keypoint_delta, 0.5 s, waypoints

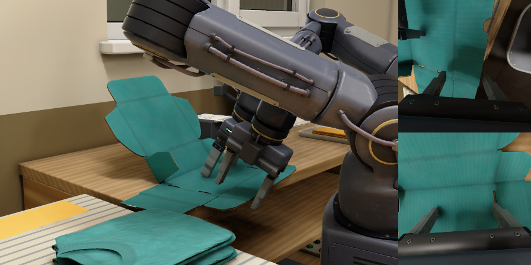R 50 308 1133, -41 88 25, 52 0 85, 110. L 77 309 956, -36 91 22, 78 42 -47, 75. Base. Camera 326, 0 20 98, 100 -1 0

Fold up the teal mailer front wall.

R498511503500500495504501503 L477495513516500490512513493 B500500500
